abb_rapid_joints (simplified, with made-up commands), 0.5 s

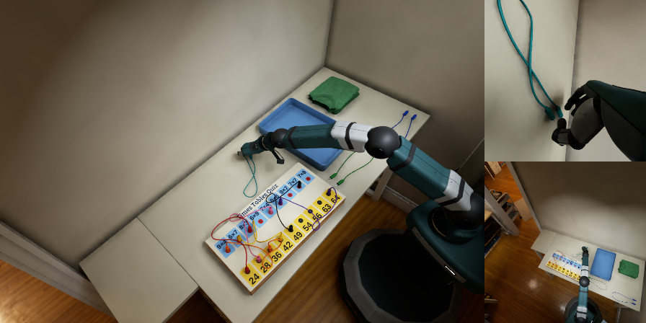R joints 57 54 65 12 -49, 472 -662 36, -19 -54 -82, 94 -34 0, 11, tips 18 28 106, 18 66 108, 6 43 74. Torso joints 486. Base. Camera 826 134 1098, -22 -57 -79, -89 46 -8
MoveAbsJ [56.9,54.4,65.0,11.5,-49.2], v10, fine, tool0;
g_MoveTo 11.4;
Set_thumb [17.7,28.0,106.3];
Set_index [17.8,65.7,107.9];
Set_middle [6.1,43.1,74.4];
Set_torso [485.8];
Set_base [0.0,0.0,0.0];

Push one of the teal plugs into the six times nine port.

MoveAbsJ [56.8,57.1,68.2,2.6,-54.0], v80, fine, tool0;
g_MoveTo 4.1;
Set_thumb [17.7,33.0,106.3];
Set_index [17.8,60.6,107.9];
Set_middle [6.1,43.1,74.5];
